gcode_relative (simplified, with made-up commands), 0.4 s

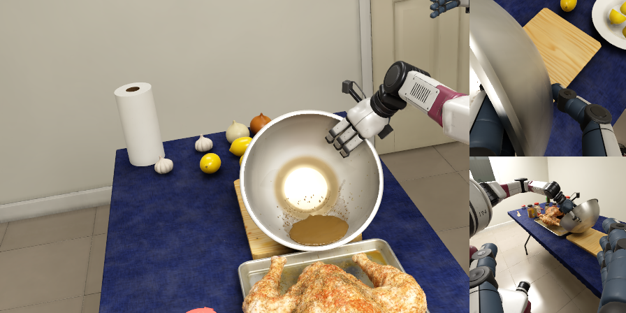R 486 -123 380, -20 98 -7, 98 20 0, 126, tips 0 -75 145, 23 74 147, 0 74 147, -23 74 147. L 564 399 198, 68 0 -74, -11 -99 -11, 0, tips 0 11 145, 23 -13 147, 0 -5 147, -23 -3 143. Camera -107 1523 858, 59 -67 -45, -78 -61 -13

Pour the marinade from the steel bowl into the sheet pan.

T1 G91 G1 X0.0 Y0.1 Z0.0
T2 G91 G1 X-9.0 Y15.2 Z14.0 A-6.3 B-5.0 C0.5 S0.0
T2 M100 (index) 0.0 1.1 -1.3
T2 M100 (ring) 0.0 1.7 -0.8
